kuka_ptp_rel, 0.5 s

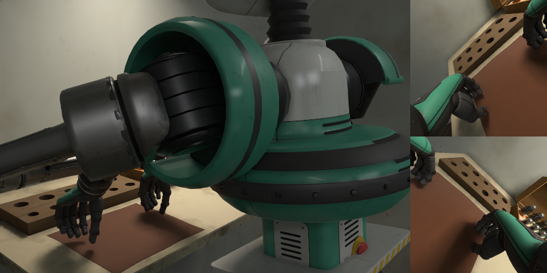R joints -61 144 42 120 39 -48 101, 465 -108 810, 0 1 -100, 98 18 0, 29, tips 15 25 124, 21 68 125, 4 68 125, -12 69 122, -28 71 109. L joints 70 51 -87 123 28 -73 79, 454 95 810, 1 0 -100, -100 4 -1, 28, tips 15 -25 124, 21 -68 126, 4 -68 125, -12 -69 122, -28 -71 109. Torso joints 226. Base. Camera -283 519 1209, 66 -72 -21, -73 -68 2

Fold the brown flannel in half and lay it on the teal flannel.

L: GRIP(37.5)
L: SET_thumb({thumb_x -2.7, thumb_y 20.3, thumb_z -0.2})
L: SET_index({index_x 0.5, index_y 12.2, index_z -0.3})
L: SET_middle({middle_x -0.1, middle_y 12.8, middle_z 0.7})
L: SET_ring({ring_x -0.3, ring_y 13.2, ring_z -0.5})
L: SET_little({little_x 0.3, little_y 11.2, little_z 0.5})
